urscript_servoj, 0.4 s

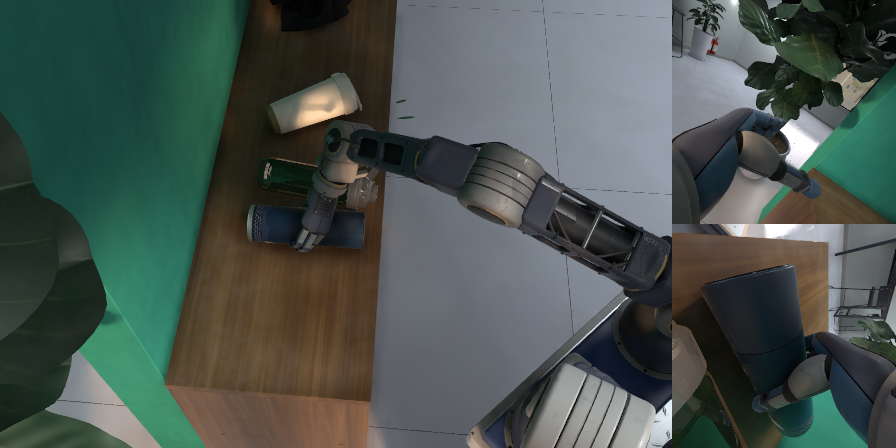R joints -34 61 -27 67 -111 -63 16, 782 181 670, 49 21 -85, -69 69 -23, 68, tips 12 -1 106, 17 81 106, 3 79 105, -11 78 102. L joints 96 21 -13 147 102 85 -80, 315 477 860, 99 -10 -14, -10 -100 1, 81, tips 13 10 103, 18 -89 104, 3 -89 105, -11 -90 102. Torso joints 313. Camera 174 586 1845, 42 -33 -85, -64 -77 -2
servoj([-0.5991, 1.0595, -0.4751, 1.1745, -1.9453, -1.1049, 0.2838]) # right
rq_move(41) # right
set_thumb([0.012, -0.001, 0.106]) # right
set_index([0.017, 0.081, 0.106]) # right
set_middle([0.003, 0.079, 0.105]) # right
set_ring([-0.011, 0.078, 0.102]) # right
servoj([1.6787, 0.3651, -0.2306, 2.5602, 1.7828, 1.4861, -1.4028]) # left
rq_move(0) # left
set_thumb([0.013, 0.010, 0.103]) # left
set_index([0.018, -0.089, 0.104]) # left
set_middle([0.003, -0.089, 0.105]) # left
set_ring([-0.011, -0.090, 0.102]) # left
set_torso([0.313])

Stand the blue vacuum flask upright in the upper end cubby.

servoj([-0.6057, 1.0102, -0.4895, 1.1893, -1.9626, -1.1345, 0.3130]) # right
rq_move(88) # right
set_thumb([0.013, 0.027, 0.106]) # right
set_index([0.017, 0.068, 0.108]) # right
set_middle([0.003, 0.068, 0.104]) # right
set_ring([-0.010, 0.072, 0.103]) # right
